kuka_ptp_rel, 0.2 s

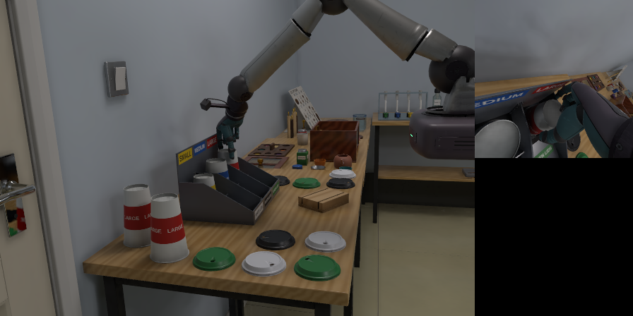R joints 3 55 2 76 -56 35 91, 697 -97 137, 0 -1 -100, 65 -76 1, 53, tips 15 0 124, 15 93 125, 6 43 74, -10 41 66, -22 39 60. Torso joints 761. Base. Camera 229 1168 427, 31 -92 -22, -95 -31 -5

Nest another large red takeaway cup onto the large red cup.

PTP_REL {A1 0.33, A2 -3.03, A3 1.20, A4 1.14, A5 1.11, A6 1.25, A7 -2.62}
GRIP(53.5)
